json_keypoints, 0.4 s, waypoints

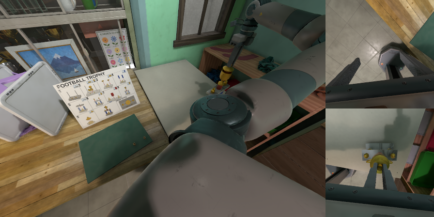R 120 -849 370, 0 0 -100, -46 -89 0, 16. L 410 364 396, 0 0 -100, 37 -93 0, 128. Base. Head -55 50. Camera 96 -65 713, 37 -53 -76, -82 -57 0
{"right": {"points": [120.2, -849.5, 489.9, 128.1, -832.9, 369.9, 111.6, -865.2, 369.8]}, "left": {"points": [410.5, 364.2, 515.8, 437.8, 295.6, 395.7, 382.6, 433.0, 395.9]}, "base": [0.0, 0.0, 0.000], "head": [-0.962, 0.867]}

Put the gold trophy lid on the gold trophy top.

{"right": {"points": [120.4, -847.4, 489.7, 124.7, -838.1, 369.7, 115.4, -856.1, 369.7]}, "left": {"points": [410.5, 364.7, 515.6, 437.8, 295.9, 395.6, 382.6, 433.2, 395.6]}, "base": [0.0, 0.1, 0.000]}
